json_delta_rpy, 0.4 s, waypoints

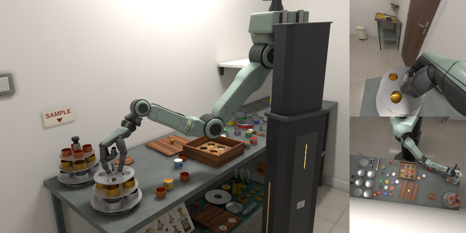R 81 742 154, -36 11 -93, 29 96 1, 13, tips 20 33 149, 21 76 151, 8 54 76, -14 52 68. Camera -949 967 657, 86 -42 -28, -44 -89 -4

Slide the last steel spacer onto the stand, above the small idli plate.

{"arm": {"position": {"x": 23.2, "y": -38.1, "z": 25.1}, "rotation": {"roll": -0.1, "pitch": 0.4, "yaw": -1.1}, "grip": 0.24, "thumb": {"thumb_x": -0.9, "thumb_y": -8.9, "thumb_z": -0.5}, "index": {"index_x": -1.1, "index_y": 10.8, "index_z": -1.3}, "middle": {"middle_x": 0.0, "middle_y": -0.9, "middle_z": 10.3}, "ring": {"ring_x": 0.0, "ring_y": -1.6, "ring_z": 7.6}}}
